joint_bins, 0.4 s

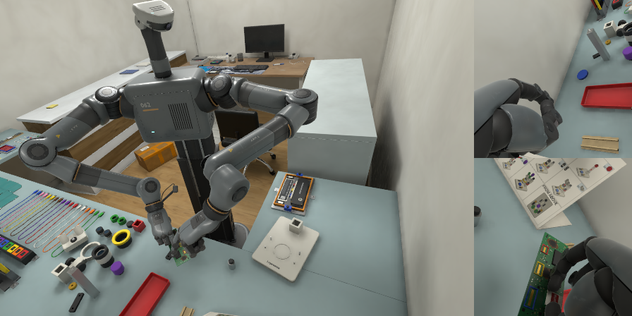R joints 72 48 -122 124 1 -58 113, 396 -25 125, 1 -1 -100, 92 39 0, 4, tips 17 32 108, 25 60 109, 6 45 63, -14 43 56. L joints 55 75 -59 115 96 -45 -22, 564 150 314, 8 -4 -100, -39 92 -7, 0, tips 35 -77 94, 30 -110 121, 6 -40 64, -13 -37 59. Torso joints 791. Base. Camera 943 340 877, -81 -11 -58, -4 99 -12

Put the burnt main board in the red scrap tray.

126 131 141 114 154 112 149 0 128 128 128 128 128 128 128 128 128 128 128 128 128 128 128 128 128 128 128 0 128 128 128 128 128 128 128 128 128 128 128 128 128 128 128 128
